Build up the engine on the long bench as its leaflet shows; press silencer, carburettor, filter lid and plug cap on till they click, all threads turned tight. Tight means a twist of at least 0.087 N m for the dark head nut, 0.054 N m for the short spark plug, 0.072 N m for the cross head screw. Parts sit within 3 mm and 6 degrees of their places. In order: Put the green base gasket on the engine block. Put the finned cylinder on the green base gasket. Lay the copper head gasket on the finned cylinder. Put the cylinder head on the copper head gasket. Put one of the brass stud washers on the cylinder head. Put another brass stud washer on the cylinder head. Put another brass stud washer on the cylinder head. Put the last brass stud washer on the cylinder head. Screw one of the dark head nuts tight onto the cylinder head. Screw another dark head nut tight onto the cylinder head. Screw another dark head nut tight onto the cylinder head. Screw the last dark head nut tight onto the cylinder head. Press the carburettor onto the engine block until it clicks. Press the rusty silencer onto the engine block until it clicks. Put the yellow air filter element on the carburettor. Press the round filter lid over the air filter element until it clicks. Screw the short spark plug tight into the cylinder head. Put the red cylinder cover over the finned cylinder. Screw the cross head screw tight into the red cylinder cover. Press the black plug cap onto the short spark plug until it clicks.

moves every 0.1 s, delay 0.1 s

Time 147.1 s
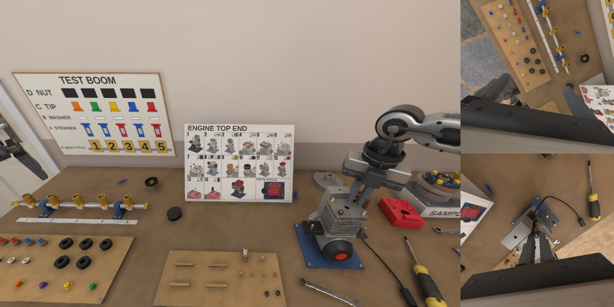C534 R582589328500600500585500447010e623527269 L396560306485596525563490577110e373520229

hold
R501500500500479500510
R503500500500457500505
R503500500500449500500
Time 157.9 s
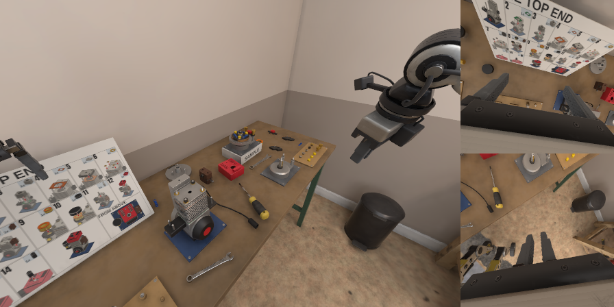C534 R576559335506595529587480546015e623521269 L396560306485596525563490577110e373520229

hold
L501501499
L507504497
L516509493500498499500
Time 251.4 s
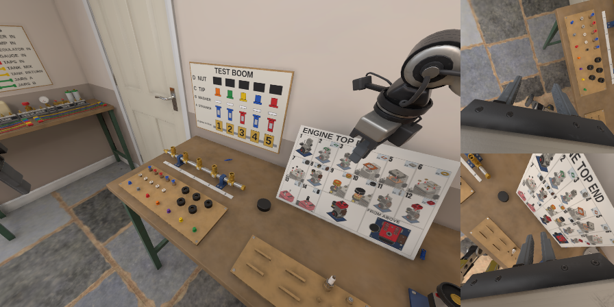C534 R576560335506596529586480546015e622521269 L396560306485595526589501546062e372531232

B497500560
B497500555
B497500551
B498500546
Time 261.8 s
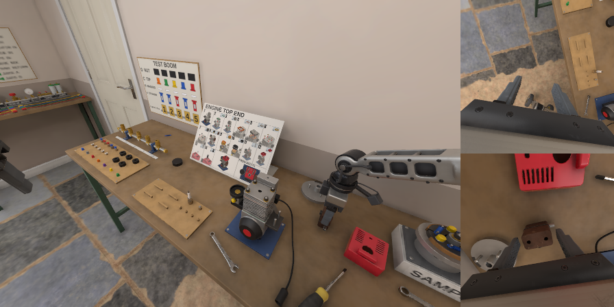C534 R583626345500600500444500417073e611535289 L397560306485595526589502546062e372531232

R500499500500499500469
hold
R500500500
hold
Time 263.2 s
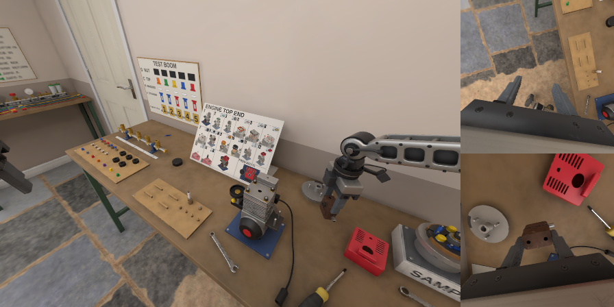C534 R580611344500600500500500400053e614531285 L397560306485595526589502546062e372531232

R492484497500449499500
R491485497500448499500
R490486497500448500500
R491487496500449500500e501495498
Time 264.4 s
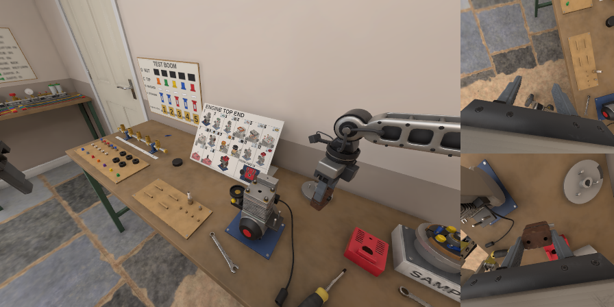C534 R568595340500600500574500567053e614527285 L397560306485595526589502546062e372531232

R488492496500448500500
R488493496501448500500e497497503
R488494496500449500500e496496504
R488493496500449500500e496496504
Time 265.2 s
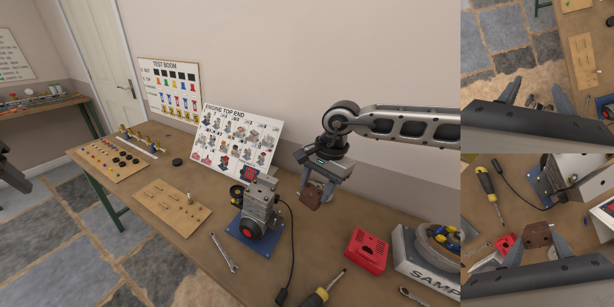C534 R557590336500600500435500576053e611525288 L397560306485595526589502546062e372531232

R486495495500449500500e495497505
R485496495500448500500
R484496494501448500500
R483497494500449500500
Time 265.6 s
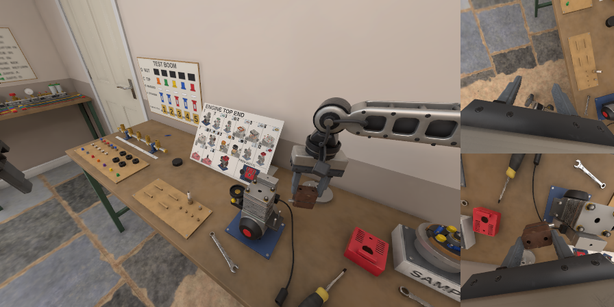C534 R551588334499600500400499508053e609524290 L397560306485595526589502546062e372531232

R482498493500449499500
R480499493500450500500e490497509
R478501492500454500500e490497509
R478504492500460500500e488498510
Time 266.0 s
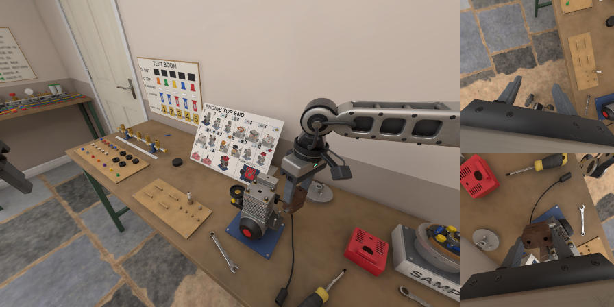C534 R543588331500600500422499438053e605524294 L397560306485595526589502546062e372531232

R483508494500476500500
R489509497500492500500
R495507498
hold
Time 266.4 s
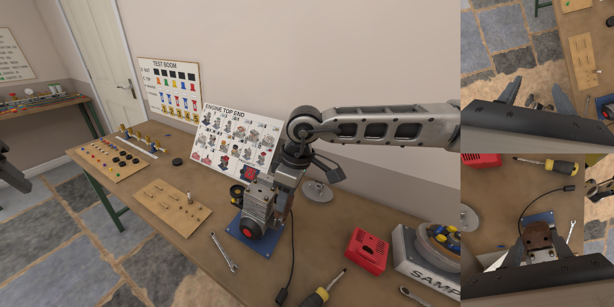C534 R536591328500600500443500418053e601524297 L397560306485595526589502546062e372531232

hold
hold
R499502502
R497505503501500500500
R496507503
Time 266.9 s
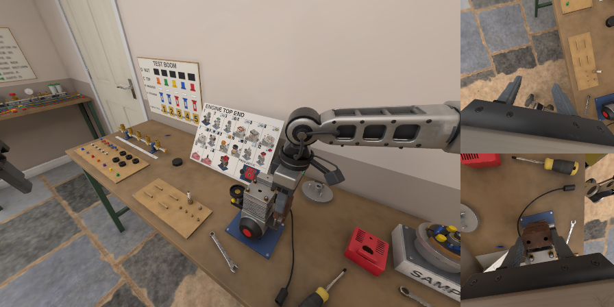C534 R536592329500600500443500418053e600525298 L397560306485595526589502546062e372531232

R497508502
R498508502
R499508501
R500512500
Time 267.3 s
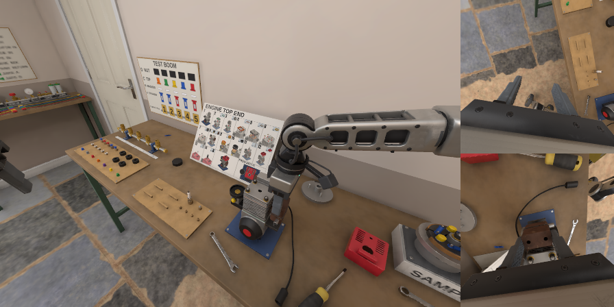C534 R535595330500600501443500418053e599526299 L397560306485595526589502546062e372531232

R500517500
R500514500
R500507500
hold
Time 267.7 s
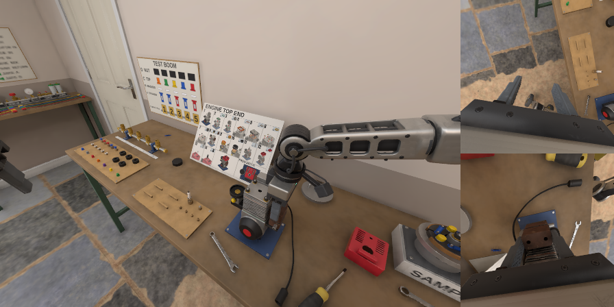C534 R534601330500600500443500418053e598529300 L397560306485595526589502546062e372531232

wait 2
R500502500
R500504500
R500506500
R500509500
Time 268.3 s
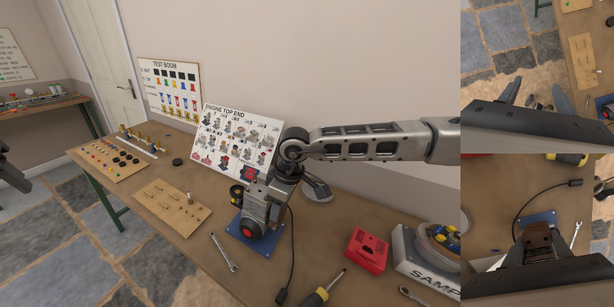C534 R534602330500600501443501418053e598529300 L397560306485595526589501546062e372531233

R501511500
R501512500
hold
hold
R501505500
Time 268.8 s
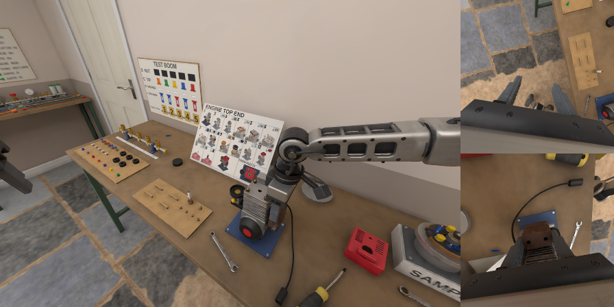C534 R534603330500600500443500418053e598530301 L397560306485595526589501546062e372531233

R501499500
R501497499
R501498500500499500511
hold
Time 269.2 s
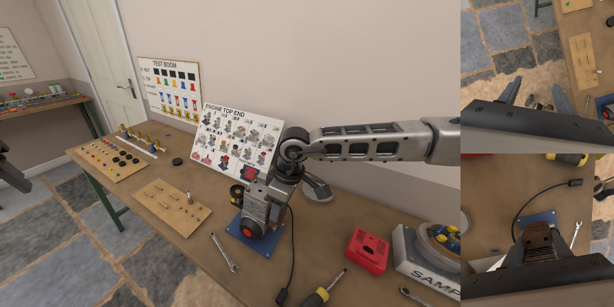C534 R534602330500600500443500418055e598529300 L397560306485595526589502546062e372531232

R500499499500500500500
hold
R500500500
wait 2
R500495500
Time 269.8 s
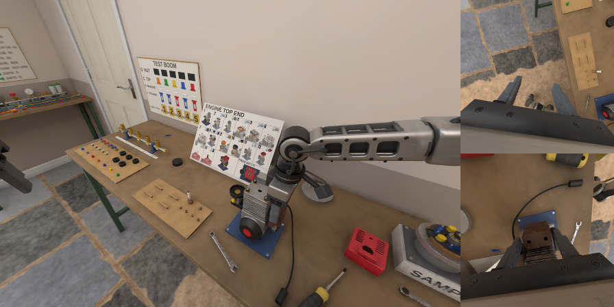C534 R535602330500600500443500418064e598529300 L397560306485595526589502546062e372531233

R501489500
R505484498
R512481495500502500500
R529479489500509500500
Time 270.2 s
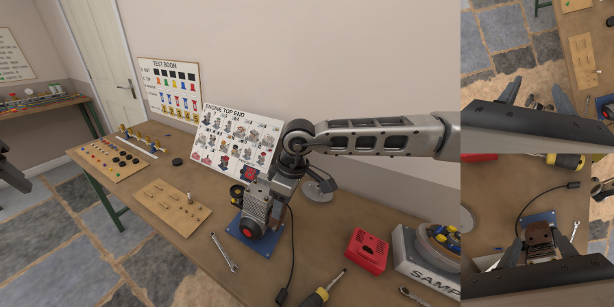C534 R536597329500600500443500418064e599528299 L397560306485595526589502546062e372531232

R545478484500519501500e538493463
R553481480500534501500
R554484480500546502500
R551488482500552502500
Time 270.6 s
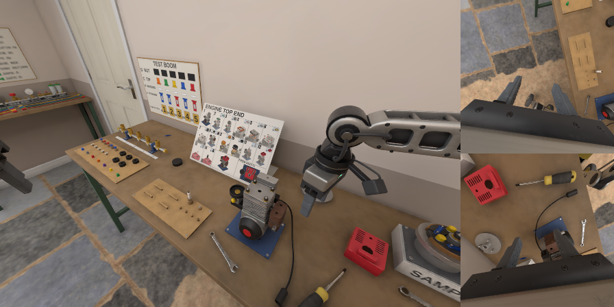C534 R555588322499600501417500445064e614526285 L396560306485595526589501546062e372531232

R548490483499553502500
R544492484499554502500
R542494485499554502500
R540495486499553503500
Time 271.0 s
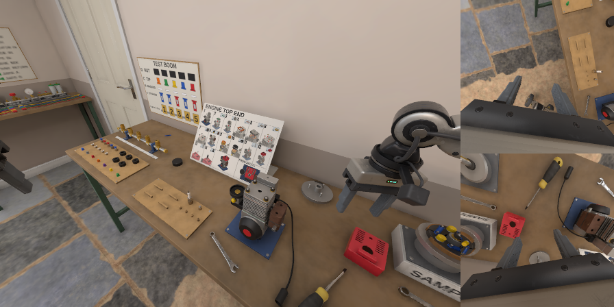C534 R575583315497600503402496522064e626532263 L397560306485595526589501546062e372531232

R538496486498553503500
R537496487498553503500
R536497487498553503489e501515470
R535498487498553503500e500517471
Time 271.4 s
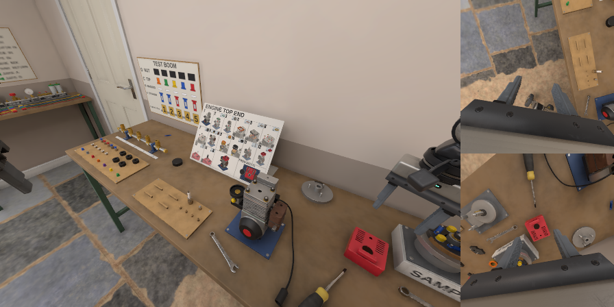C534 R592581309495600504448494585064e629538246 L397560306485595526589501546062e372531232

R534498488498553504500
R535499488497553504500
R534500488496553504500e498509478
R534500489497553504500e497509480
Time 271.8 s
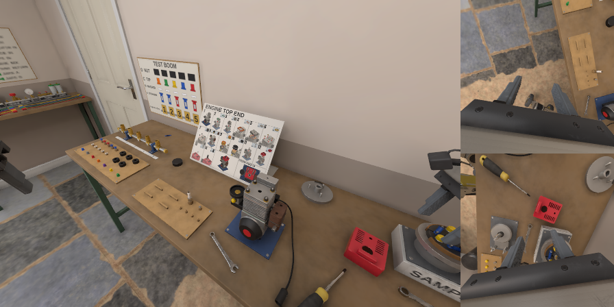C534 R607581303492600505525497597053e629544234 L397560306485595526589501546062e372531232

R534500489497553504500e497504481
R534501488496552505500e497499482
R534502488496552505500
R534503488496553505500e498493486
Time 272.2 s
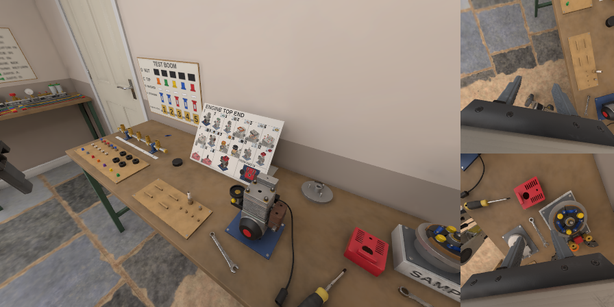C534 R622582298490599507587506550053e628546226 L397560306485595526589501546062e372531232

R534505488495553505500e498493486
R535506488495552505500e498497491
R536507489495552505500e498500493
R536509488494553505500e499502497
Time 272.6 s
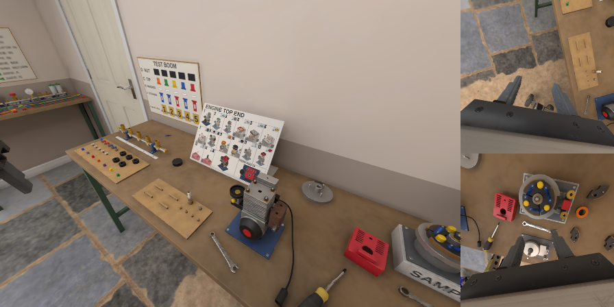C534 R637584293488599508595514473053e627544220 L397560306485595526589501546062e372531232

R536510488494553506500e499501497
R537514488494552506500
R538518487494552506500e501500503
R538523488493552506500e501502506
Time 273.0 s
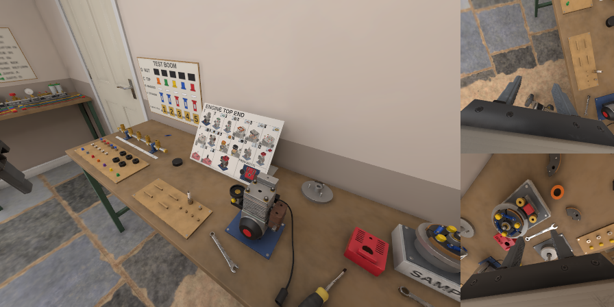C534 R653589288486599509545515412053e627543220 L397560306485595526589501546062e372531232

R537529489493552506500e502503510
R534539491493551506500e503502514
R529548493493548506500e503503518
R519553497495536505500e502508520
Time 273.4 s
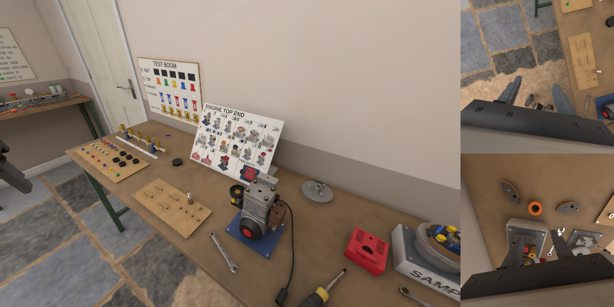C534 R669603283484598511469505405053e628544224 L397560306485595526589501546062e372531232

R509552501497522503500e501511520
R502539503499510500500
R500524502500503499500
R499511501
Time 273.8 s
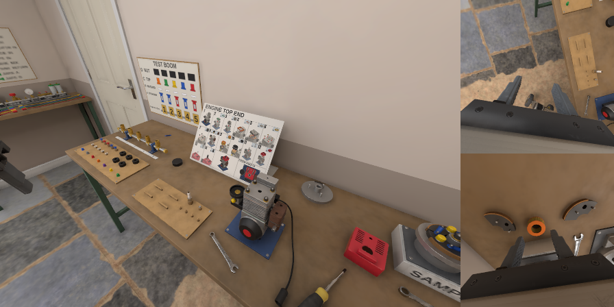C534 R672623283483598512443500418053e628548232 L397560306485595526589502546062e372531232

hold
R500500500
hold
R500501500
R500504500499500500500
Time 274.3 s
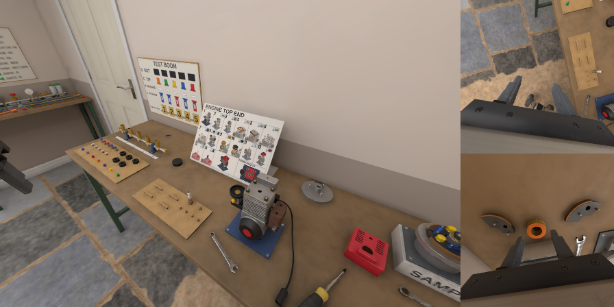C534 R672624283484598512443500418053e628549233 L397560306485595526589502546062e372531232

R500509500
R499515501
R499519502
R499515502
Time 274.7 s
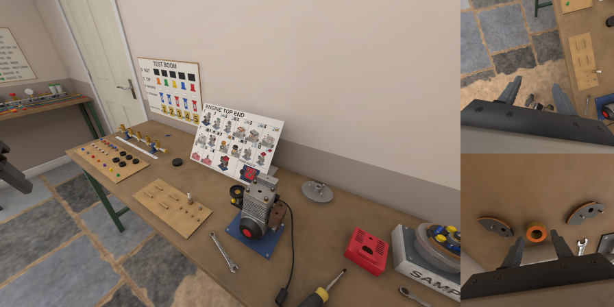C534 R672628283483598511443500418053e628550235 L397560306485595526589502546062e372531232

R499508501e499507502
R500503500
hold
hold
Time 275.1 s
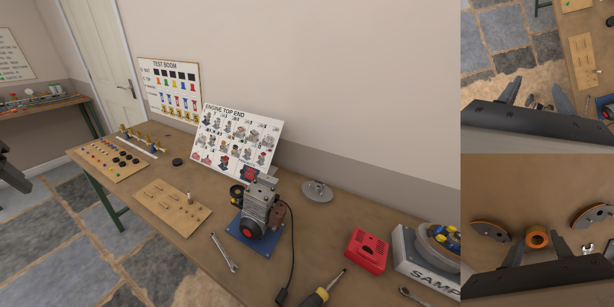C534 R672632284484598511443500418053e628552236 L397560306485595526589502546062e372531232

R499500500500500500482
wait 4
R500500500500500500504
hold
hold
hold
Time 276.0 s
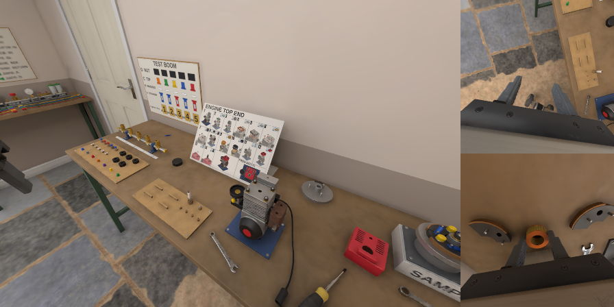C534 R671632284484598511443500418042e628552236 L397560306485595526589502546062e372531232

hold
R501495499
R501487498
R501474496
R500462494
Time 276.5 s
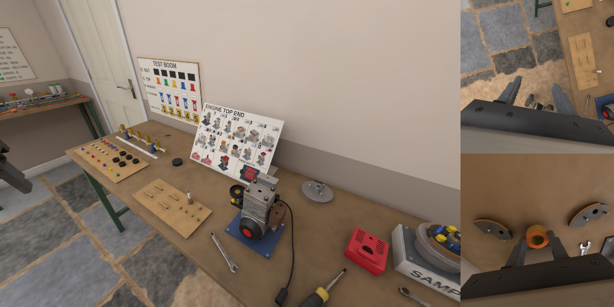C534 R672628283484598511443500418042e628551235 L397560306485595526589502546062e372531232

R501452493e500488481
R501447493e499490483
R496450500e499490488
R490456509e501491496
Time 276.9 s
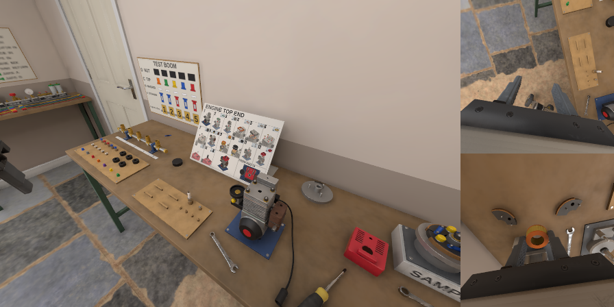C534 R672608281484598511443500418042e628546227 L397560306485595526589502546062e372531232

R482461522500495499500e501494502
R474465533501490498500
R469469539501485497500
R466473541501482497500
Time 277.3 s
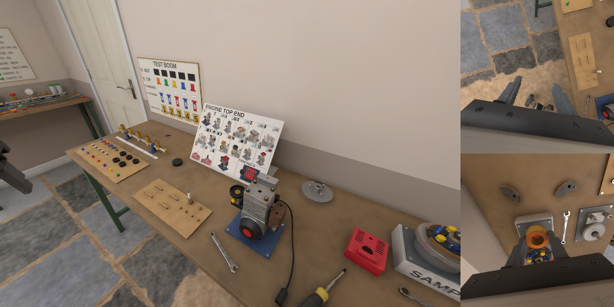C534 R663591291485598511451502413042e628542227 L397560306485595526589502546062e372531232

R465477542501479496500
R464480542501476496500
R462482541502474496500
R461483540502473496500
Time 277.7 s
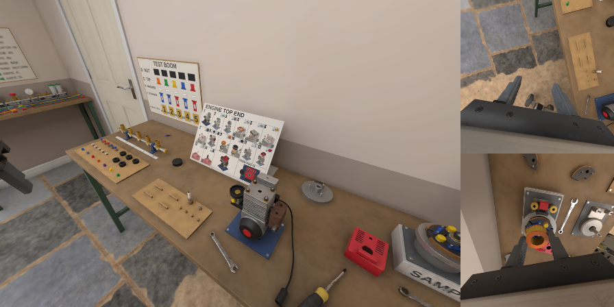C534 R648581309488599507483505402042e630538237 L397560306485595526589502546062e372531232

R459484539501471495500
R457485538501470495500
R456487536500469495500
R455488534500468495500
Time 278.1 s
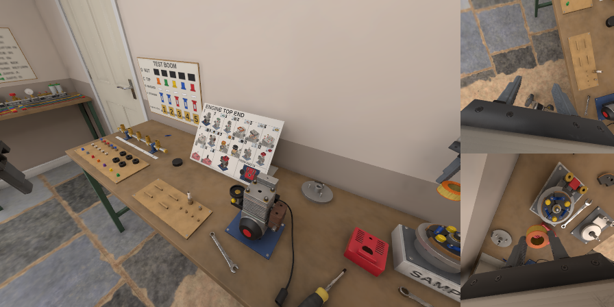C534 R630575326493600505527506404042e629535251 L397560306485595526589502546062e372531232

R452490532500466496500
R450491529499466496500e486489537
R449491526498466496500e483487538
R448492524498466496500
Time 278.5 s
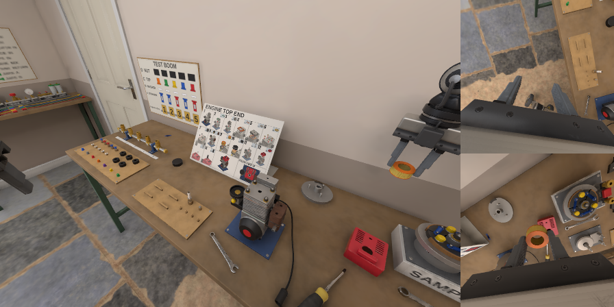C534 R609571340498600501571502430042e624531268 L397561306485595526589502546062e372531232

R447494522498466497500
R445495519497465498500
R444496515497466498500
R443498513497467497500
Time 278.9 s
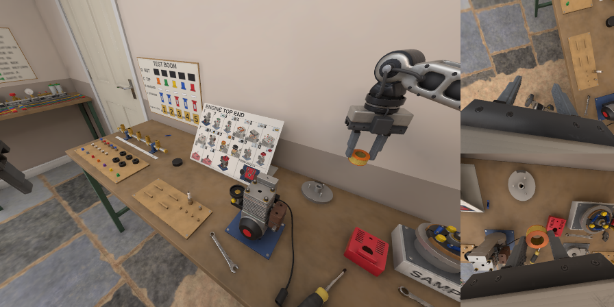C534 R585568349503600497597496475042e614527284 L397560306485595526589502546062e372531232

R442500510496467498500
R442501508495468499500e465492529
R442503505495470499500
R442504503496471499500
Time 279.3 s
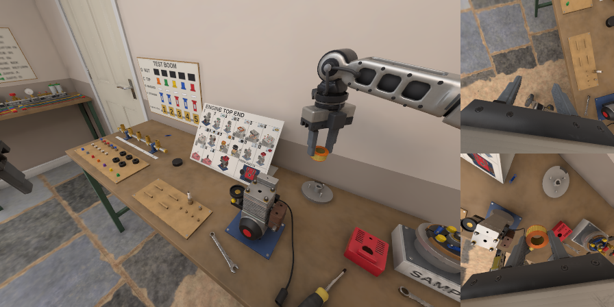C534 R560568353509599494597493524042e600524298 L397560306485595526589502546062e372531232

R442507500496472499500
R443509498495474499500
R443513497495476500500
R444517496496478500500
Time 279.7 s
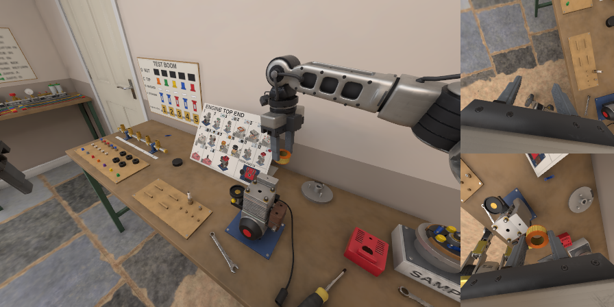C534 R535571353514599491579495562042e582523308 L397560306485595526589502546062e372531232

R446522495496481500500
R450528494496483500500
R460535495498489501500
R471538496
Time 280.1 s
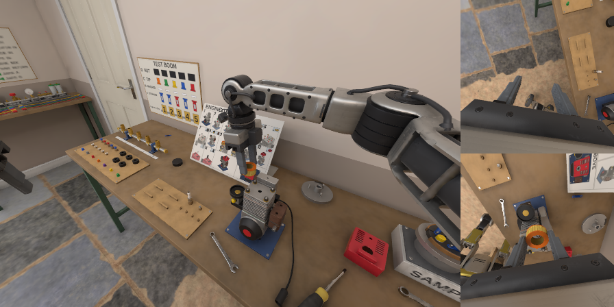C534 R512582350517598489559499581042e563528313 L397560306485595526589502546062e372531232

R484532498500499501500
R494521500
R499510500
R500503500
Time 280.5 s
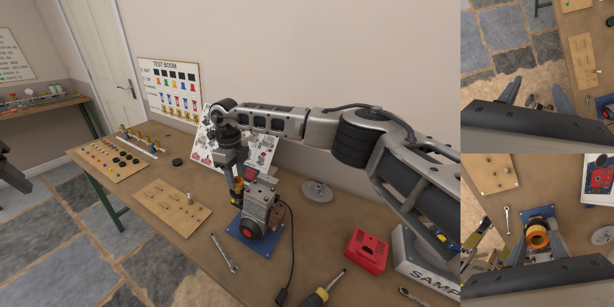C534 R506594350516598489557500582042e556535314 L397560306485595526589502546062e372531232

hold
hold
R502504499500500499500
R503508498500500498500
R503510499
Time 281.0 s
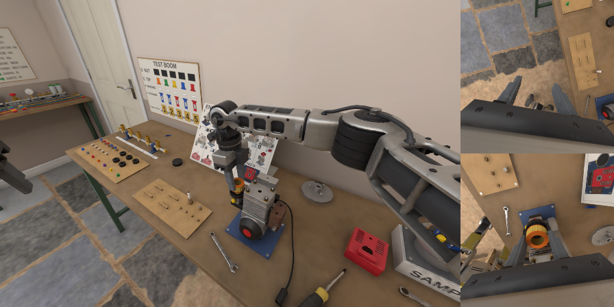C534 R506595349517598489557499582042e556535314 L397560306485595526589502546062e372531232

R501509500
R500508500
R500506500
R500504500
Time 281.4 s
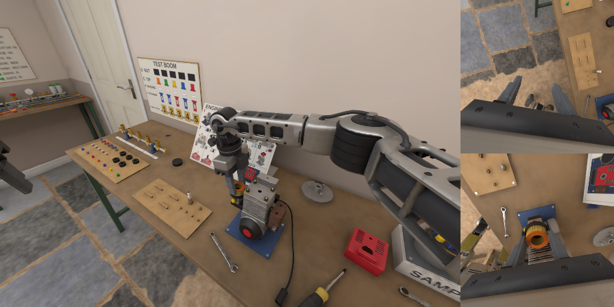C534 R507599349518598489557499582042e556537314 L397560306485595526589502546062e372531232

hold
hold
R500501500499500500511
hold
hold
